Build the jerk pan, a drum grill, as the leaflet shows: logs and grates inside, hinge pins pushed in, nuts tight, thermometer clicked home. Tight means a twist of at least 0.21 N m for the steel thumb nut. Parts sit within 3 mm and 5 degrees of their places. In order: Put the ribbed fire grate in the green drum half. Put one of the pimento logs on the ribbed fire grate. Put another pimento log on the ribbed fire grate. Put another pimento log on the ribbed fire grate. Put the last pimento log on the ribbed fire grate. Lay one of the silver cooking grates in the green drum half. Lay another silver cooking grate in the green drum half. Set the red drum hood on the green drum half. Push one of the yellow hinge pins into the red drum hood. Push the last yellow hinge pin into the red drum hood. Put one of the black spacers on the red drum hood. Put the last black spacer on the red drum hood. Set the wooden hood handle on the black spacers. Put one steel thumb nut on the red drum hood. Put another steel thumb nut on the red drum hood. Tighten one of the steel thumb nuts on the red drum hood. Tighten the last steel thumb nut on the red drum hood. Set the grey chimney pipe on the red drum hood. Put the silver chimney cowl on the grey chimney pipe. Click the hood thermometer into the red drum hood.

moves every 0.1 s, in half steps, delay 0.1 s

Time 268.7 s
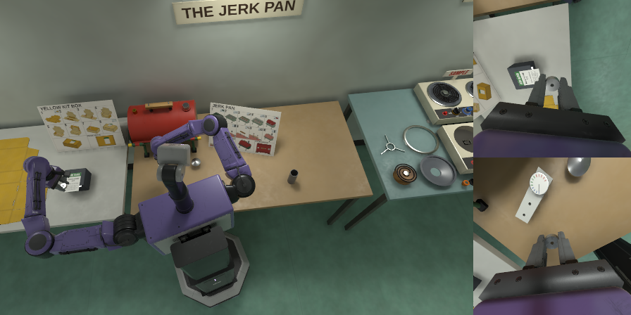C561 R396861436500600500596500472025e468762439 L288823382500600500484500401027e321774305

B543503556
B537503546
B530502539
R503498499 L503498499 B523502529
R504498500 B515501518
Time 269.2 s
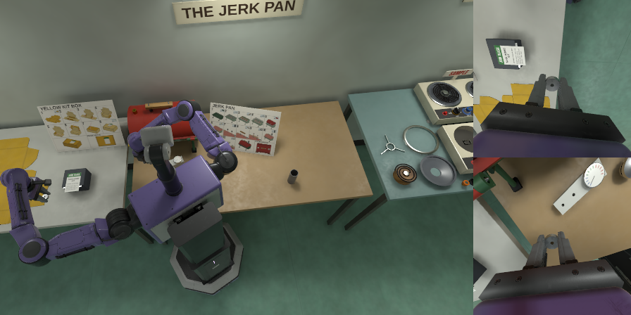C561 R372861441500600500599500488025e442762455 L273823370500600500500500400027e319774300

L504496500 B507501509
L506496502
hold
hold
hold
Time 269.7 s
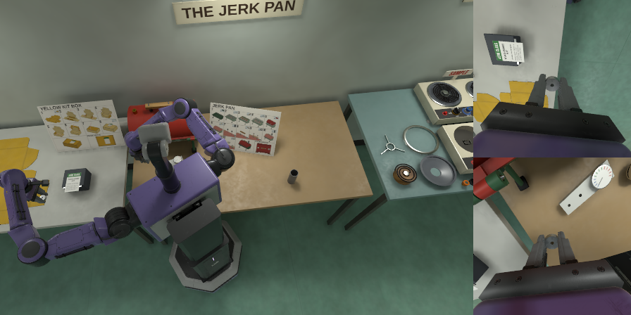C561 R371861441500600500599500489025e440762457 L273822370500600500502500400027e318773300

hold
hold
R502498501
hold
hold
